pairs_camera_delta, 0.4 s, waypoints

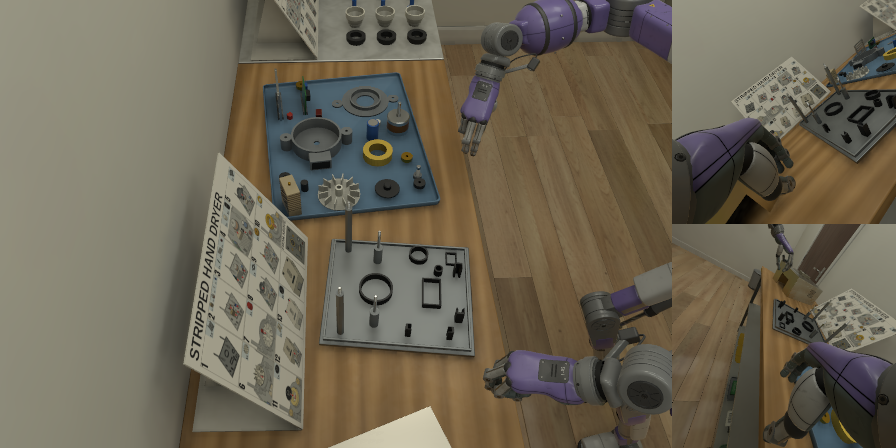R 323 -198 1366, 1 63 78, -46 69 -56, 69, tips 15 5 125, 24 89 125, 6 89 125, -10 40 66. L 269 258 937, -24 55 80, 93 38 1, 11, tips 15 -34 124, 23 -60 125, 6 -61 125, -10 -40 66. Base. Camera 1027, -1 -63 -78

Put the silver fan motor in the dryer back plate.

R: position x=+0 y=+0 z=+0 rotation rx=+0.0 ry=+0.1 rz=+0.0 thumb thumb_x=+0 thumb_y=+0 thumb_z=+0 index index_x=+0 index_y=+1 index_z=+0 middle middle_x=+0 middle_y=+0 middle_z=+0 ring ring_x=+0 ring_y=+0 ring_z=+0 | L: position x=+0 y=+0 z=+0 rotation rx=+0.0 ry=-0.1 rz=-0.1 grip=+1 thumb thumb_x=+0 thumb_y=+2 thumb_z=+1 index index_x=+0 index_y=+0 index_z=+0 middle middle_x=+0 middle_y=+1 middle_z=+0 ring ring_x=+1 ring_y=+0 ring_z=+1 | base forward=+10 left=-7 turn_left=-0.1
